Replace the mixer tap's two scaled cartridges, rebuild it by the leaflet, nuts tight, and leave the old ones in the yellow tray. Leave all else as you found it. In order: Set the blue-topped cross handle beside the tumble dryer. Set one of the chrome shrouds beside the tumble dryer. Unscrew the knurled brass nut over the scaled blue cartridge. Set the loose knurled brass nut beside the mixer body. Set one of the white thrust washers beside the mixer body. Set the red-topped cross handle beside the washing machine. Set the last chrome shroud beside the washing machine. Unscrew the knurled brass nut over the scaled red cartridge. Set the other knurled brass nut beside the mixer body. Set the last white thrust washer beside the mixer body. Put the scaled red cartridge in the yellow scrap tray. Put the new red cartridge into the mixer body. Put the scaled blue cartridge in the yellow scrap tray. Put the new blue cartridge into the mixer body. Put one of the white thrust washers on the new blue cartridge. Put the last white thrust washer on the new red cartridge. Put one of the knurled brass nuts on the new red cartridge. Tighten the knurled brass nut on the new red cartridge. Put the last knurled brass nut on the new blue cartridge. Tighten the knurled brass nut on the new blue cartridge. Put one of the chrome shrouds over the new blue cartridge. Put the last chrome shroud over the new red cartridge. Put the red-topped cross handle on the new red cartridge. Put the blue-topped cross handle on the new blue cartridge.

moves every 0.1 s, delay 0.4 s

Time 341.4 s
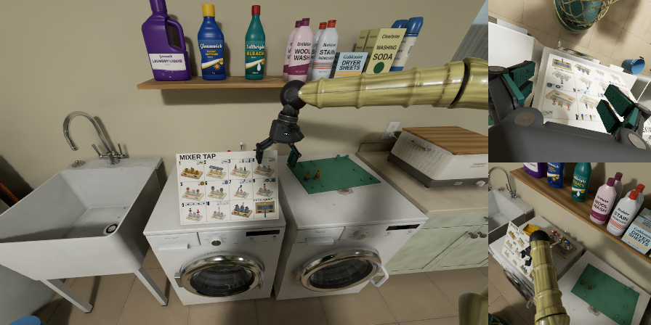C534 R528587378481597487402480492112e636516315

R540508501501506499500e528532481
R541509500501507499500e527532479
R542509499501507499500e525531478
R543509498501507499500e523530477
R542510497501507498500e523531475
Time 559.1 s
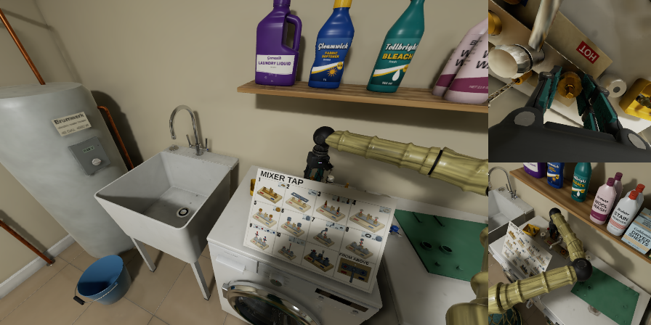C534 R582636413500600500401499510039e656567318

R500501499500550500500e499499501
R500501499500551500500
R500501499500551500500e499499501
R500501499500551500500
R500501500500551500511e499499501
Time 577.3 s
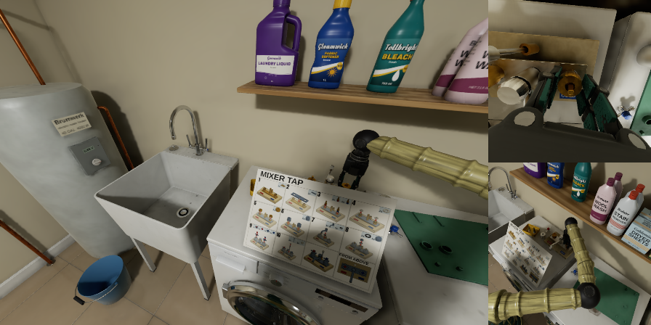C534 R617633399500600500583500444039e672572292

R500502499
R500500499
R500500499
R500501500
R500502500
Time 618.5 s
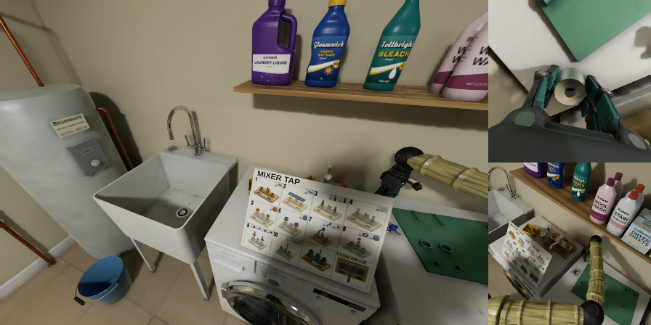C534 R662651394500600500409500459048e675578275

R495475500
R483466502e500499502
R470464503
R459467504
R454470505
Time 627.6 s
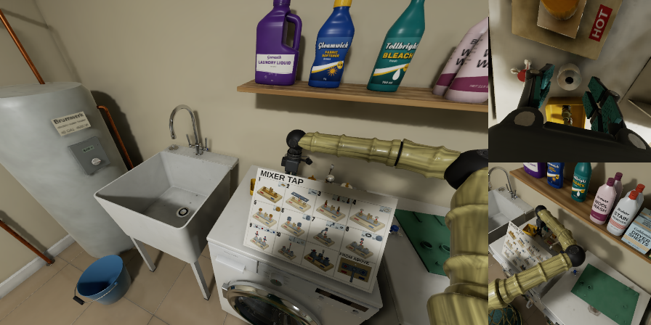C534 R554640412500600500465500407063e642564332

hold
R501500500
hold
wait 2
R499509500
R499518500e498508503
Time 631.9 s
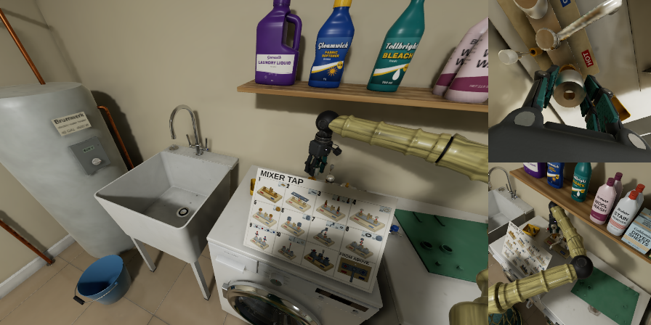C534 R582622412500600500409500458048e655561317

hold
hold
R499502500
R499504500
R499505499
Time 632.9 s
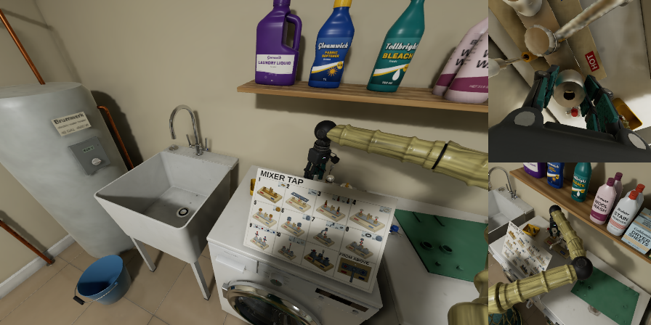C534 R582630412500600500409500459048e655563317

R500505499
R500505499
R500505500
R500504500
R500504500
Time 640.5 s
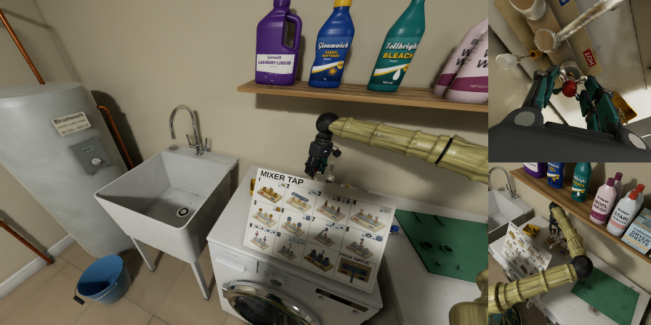C534 R582622413500600500408500461049e655560317

R500504499
R499504499
R499504500
R499504500
R499504500
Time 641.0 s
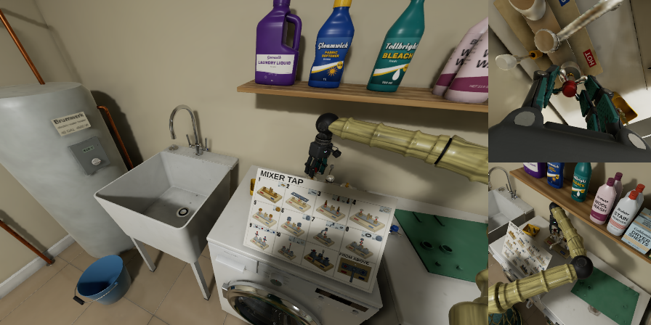C534 R582623413500600500408500461049e655560317

R499504500
R500505500
R500504500
R500504500
R499504500
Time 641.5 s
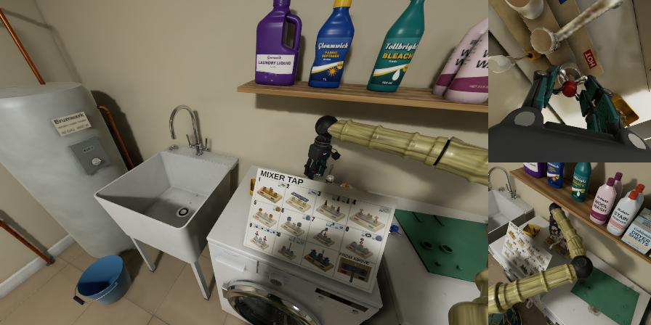C534 R582625413500600499408500461049e655561318

R499504500
R500504500
R500504500
hold
hold
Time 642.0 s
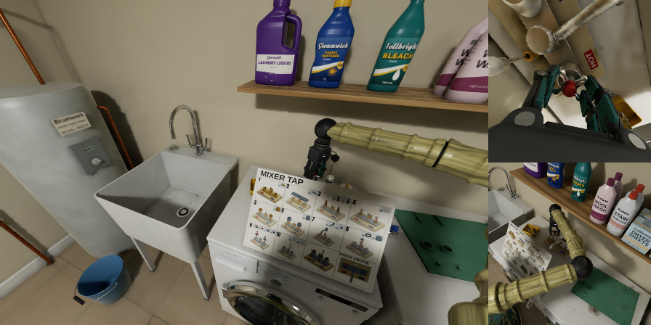C534 R582627413500600500408500461049e655562317

R500502500500500500519
R500500500
R500499500
hold
hold
hold
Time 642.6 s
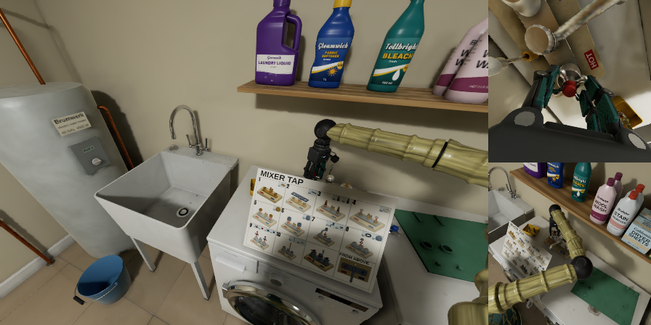C534 R582628413500600500408500461049e655562318

hold
hold
R499487500e501498498
R500474499e501497498
R502470495500499500500
R507474489500497500500
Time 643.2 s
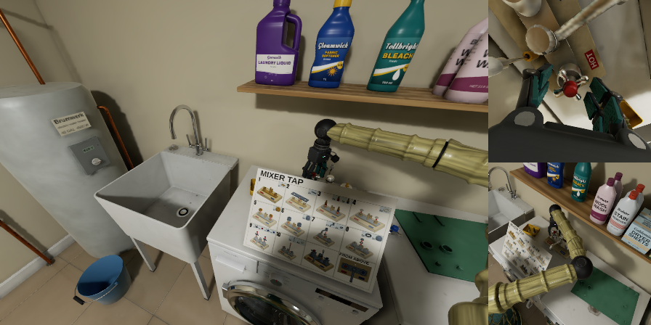C534 R582628413500600500408500461068e655562317

R515486478500494500500
R523497467500491500500
R528502461500489500500
R529503460500488500500e526516459
R529504460499488500500e524519459
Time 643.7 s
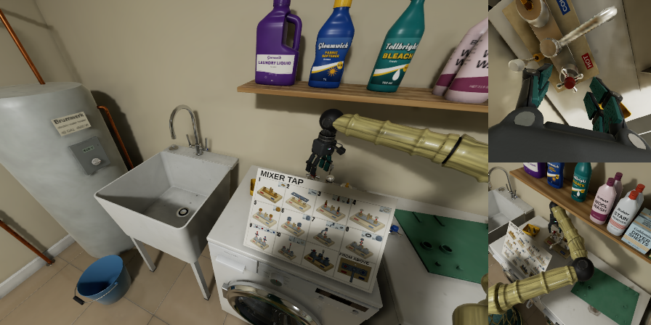C534 R584616410500600500409500458068e657560315

R531507460499488500500
R532509462499488500500
R534511464499488500500
R535513467499487499500
R536515469499487499500
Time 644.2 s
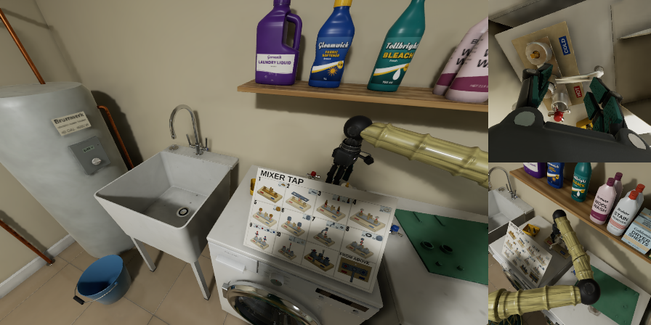C534 R600617389500600501420500440068e670566294

R538518472500488500500
R538520475500488500500
R538521477499488500500
R538522478499488500500
R539522478500489499500
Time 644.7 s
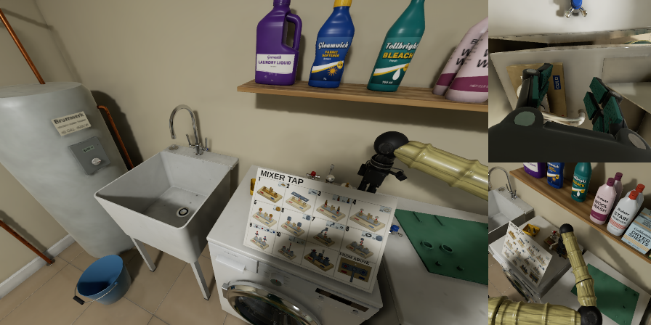C534 R619624371500600501437501423068e680576270

R538521479500489499500
R531518482500491499500
R522513487500493500500e500506479
R511506493
R502501498500499499500
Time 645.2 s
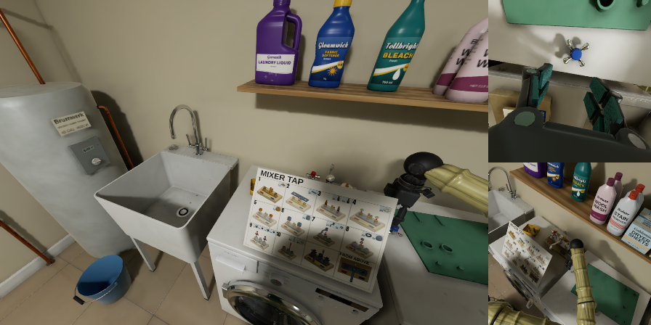C534 R641636359500600501455500411068e683587248

hold
hold
hold
R497498499
R497498499
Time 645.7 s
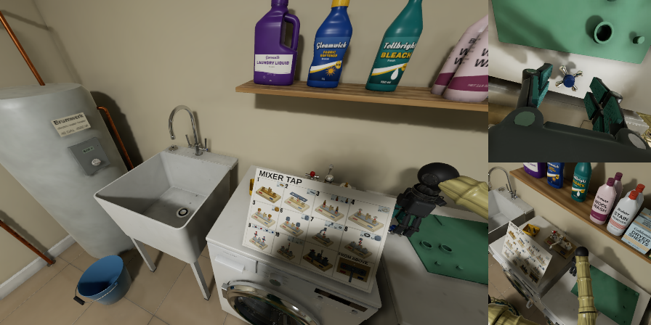C534 R648642354500600501463500407068e681591238

R496498499
hold
R498500500
hold
hold
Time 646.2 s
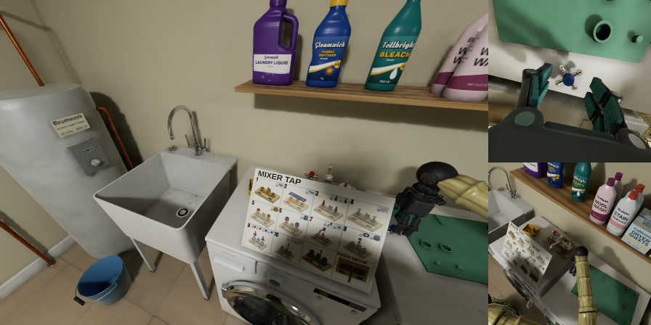C534 R646641354500600501463501407068e681591239

R501509501
R501518502
R501522502
R501521501
R502515499
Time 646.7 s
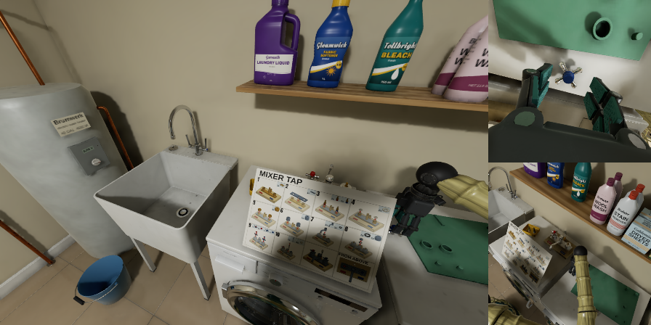C534 R647642354500600500463501407068e683591239

R501508499
R499502500500500500500
hold
hold
R497498499500500500472
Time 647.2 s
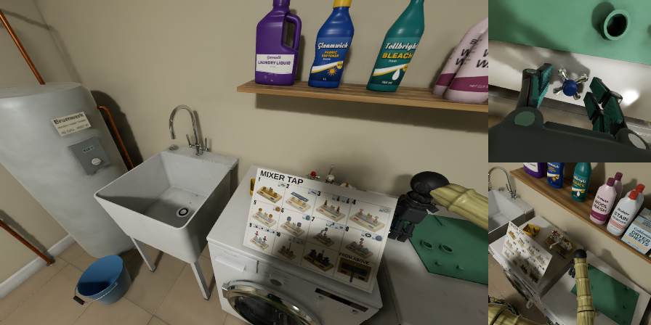C534 R648651355500600500463500407068e683590239

hold
hold
hold
hold
hold
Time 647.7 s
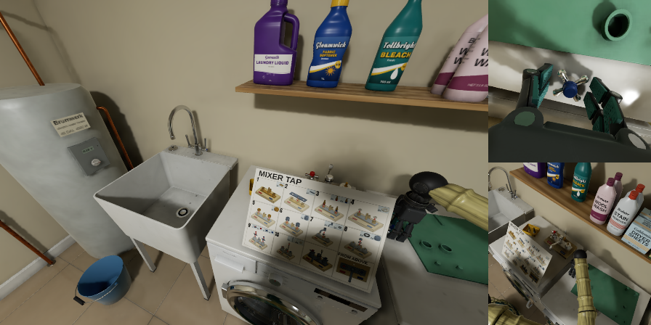C534 R647651355500600500463500407062e681591239

hold
hold
R501500500
R502501500
hold
R501501500
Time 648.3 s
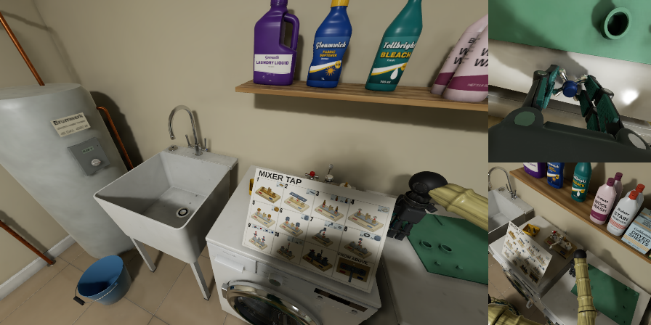C534 R646651355500600500463500407049e681590239

hold
hold
R500488501
R498474503500501500500
R494462509500505500500
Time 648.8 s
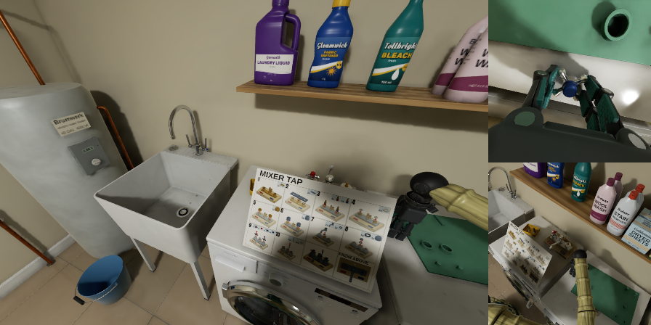C534 R648651355500600500463500407049e683590239

R488457516500509500500
R482460524499513499500
R477467528499515499500
R474472531500516499500
R474476531501517500500
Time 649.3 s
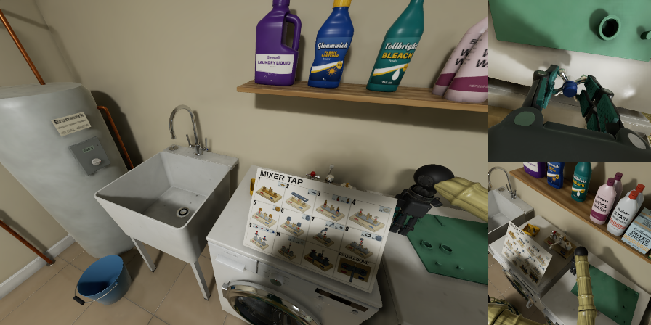C534 R648642357499600501460500408049e683590241

R475481531500517500500
R475486532500517500500
R474491534501517500500
R474495534501517500500
R475499534501517500500
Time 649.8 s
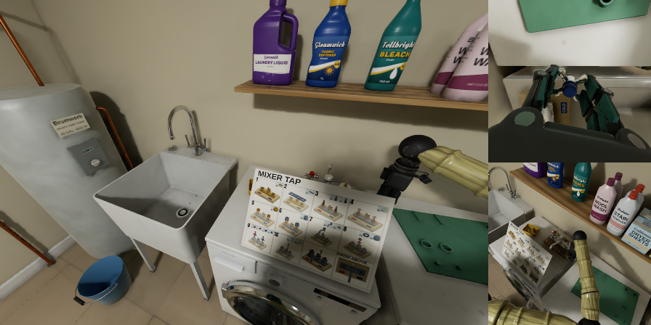C534 R634624373500600500434500425049e678579265

R476502534500516500500e487491535
R481503529500514500500
R487504521501510500500
R496503511501505500500
hold
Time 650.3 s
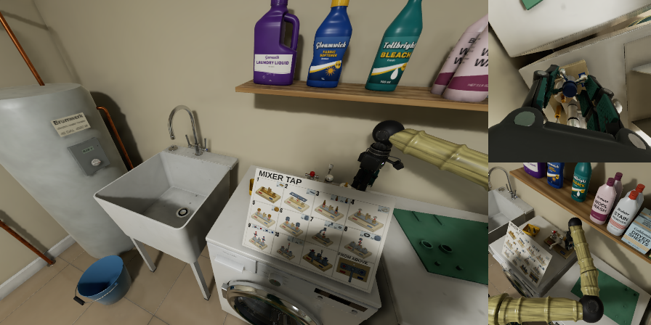C534 R622621389500600500415500447049e674571281

hold
hold
R498498499
hold
hold
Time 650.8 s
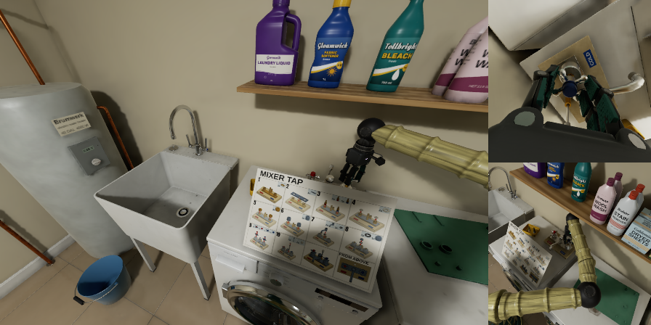C534 R617622399500600500408500461049e671568292

R500499499
hold
hold
hold
R499500500
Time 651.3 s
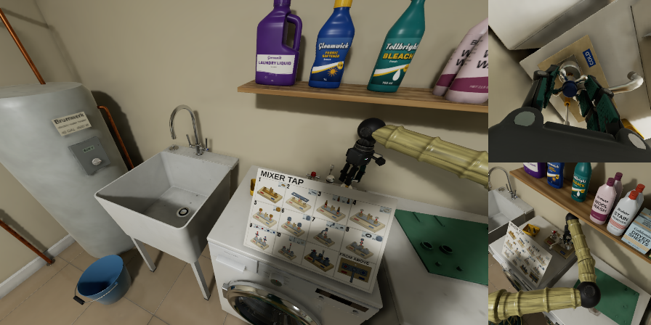C534 R618622399500600500408500461049e672568292

R499502500
R499504500
R499504499
R499504499
R499503499
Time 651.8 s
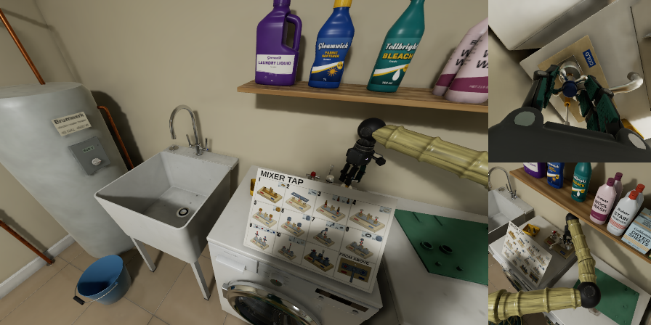C534 R617622399500600500408500461049e672568292

R499503500
R500504500
R499504500
R499504499501501500500
R499504499
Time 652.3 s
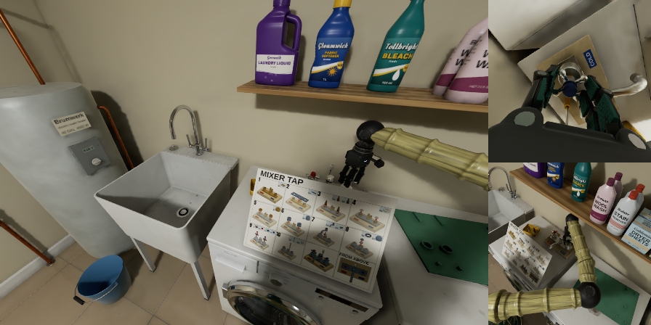C534 R617625399500600500408500461049e672569292

R500504499500500500500
R500504500
R499504500
R499503500
hold
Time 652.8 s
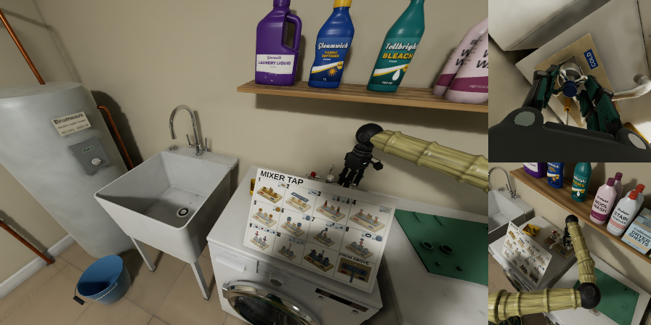C534 R617627399500600501408500462049e672570291

hold
R500502500500500500519
R500500500
R500499500
hold
hold
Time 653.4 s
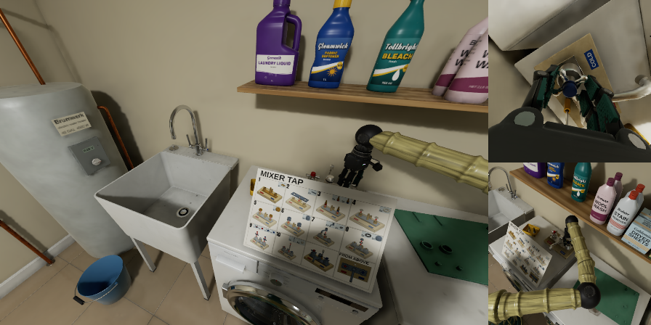C534 R617628399500600500408500461049e672570292

hold
hold
hold
hold
R499485499
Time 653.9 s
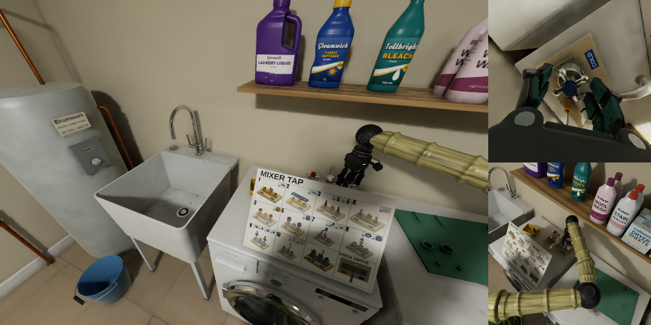C534 R617628399500600500408500461068e672570291

R499471498
R503468493
R508474486
R517484473
R525493462
R528497456
R528497454
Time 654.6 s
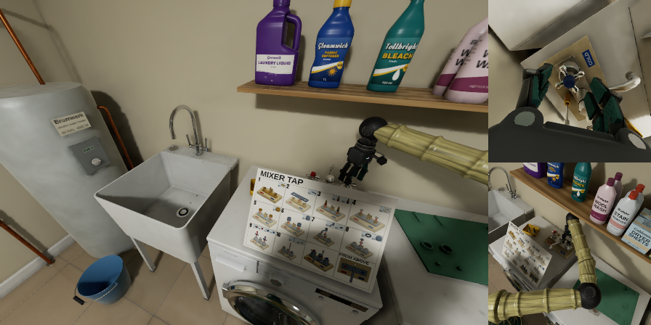C534 R618619398500600500408500461068e672568290

R528497454
R528497455
R528497455
R529498455
R529498454
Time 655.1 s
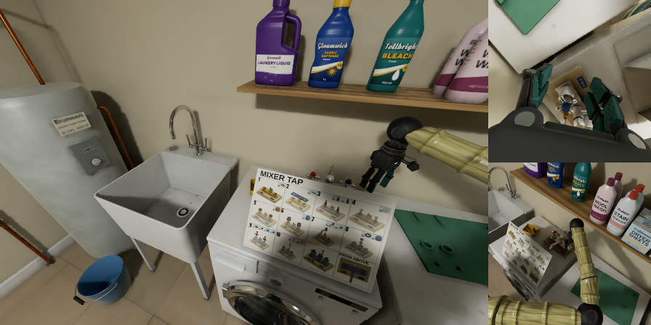C534 R631614378500600501408500461068e680575269

R528498456e500522458
R524498463e499517463
R517498471
R508498484
hold
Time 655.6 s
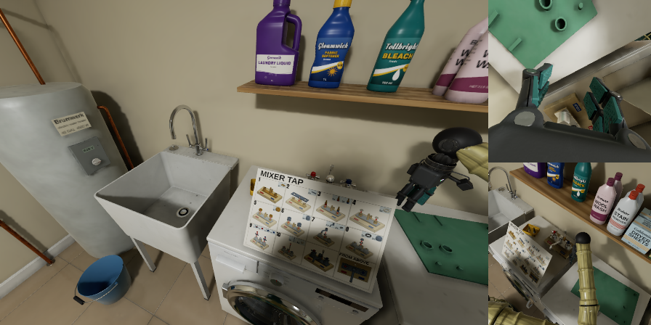C534 R647613354500600501408500461068e683590244

hold
hold
hold
hold
R496499500
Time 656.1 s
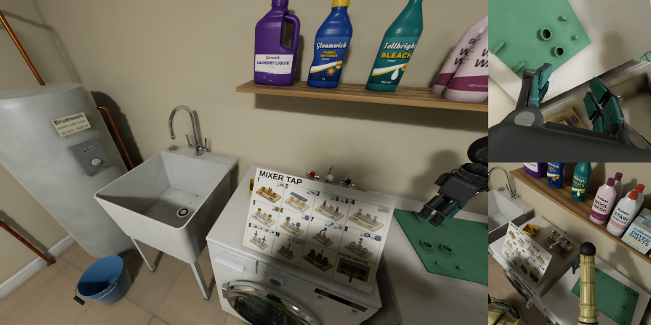C534 R654613342500600501408500461068e681596231

hold
hold
R498500500
hold
hold
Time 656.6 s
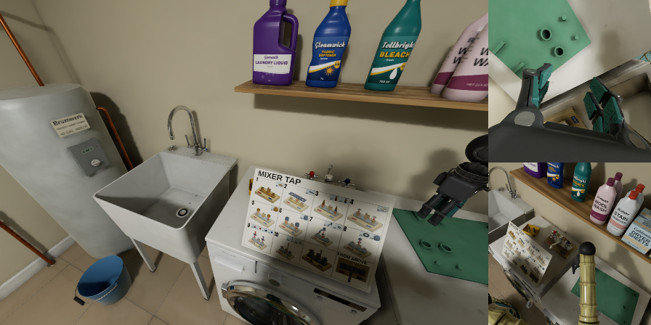C534 R652612341500600500408500461068e680596232

hold
hold
hold
hold
hold
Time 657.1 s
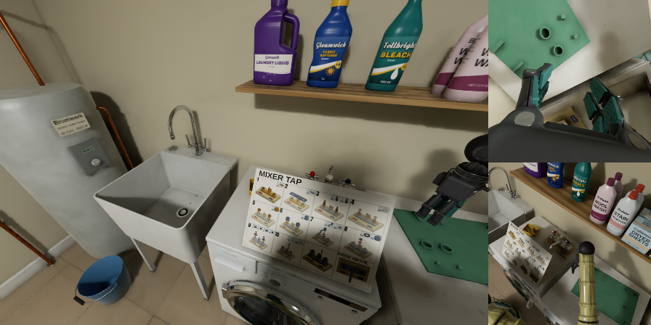C534 R652612342500600500408500461068e681596232

hold
hold
hold
hold
R499499500
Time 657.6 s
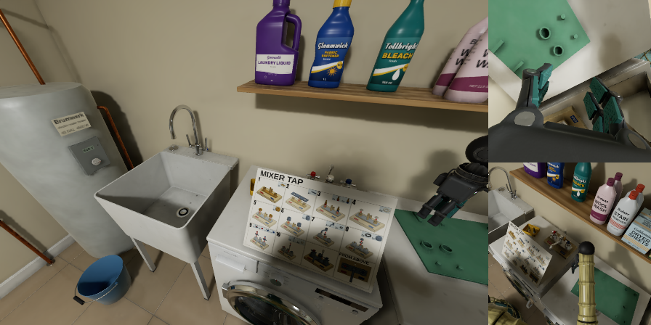C534 R654612342500600500408500461068e683596232

hold
hold
hold
hold
R498499500
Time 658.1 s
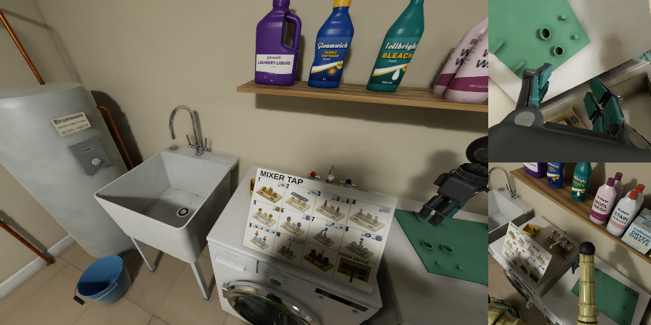C534 R654612342500600500408500461068e682596232

done
